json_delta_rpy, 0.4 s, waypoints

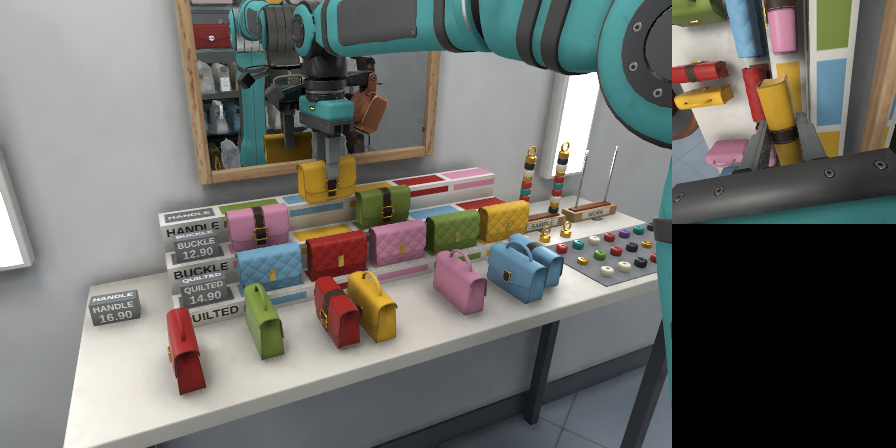R 789 48 206, 0 0 -100, 100 9 0, 30. Base. Camera 77 345 436, 84 -37 -40, -41 -91 -1

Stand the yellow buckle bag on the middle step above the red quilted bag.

{"arm": {"position": {"x": 8.9, "y": 5.8, "z": -41.2}, "rotation": {"roll": 0.0, "pitch": 0.1, "yaw": -7.0}, "grip": 0.00}, "base": {"forward": -0.1, "left": 0.0, "turn_left": 0.0}}
